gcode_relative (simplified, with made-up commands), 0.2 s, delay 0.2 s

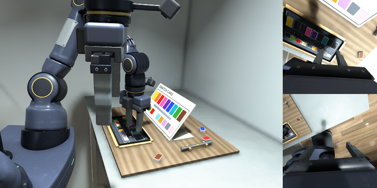R 340 -200 288, 0 0 -100, 0 -100 0, 110. L 375 148 68, 0 0 -100, 69 -72 0, 41. Base. Camera 385 -518 406, 2 95 -31, 100 -1 4

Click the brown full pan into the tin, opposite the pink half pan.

T2 G91 G1 X16.4 Y-24.3 Z-0.1 A0.2 B0.3 C-18.0 S40.9
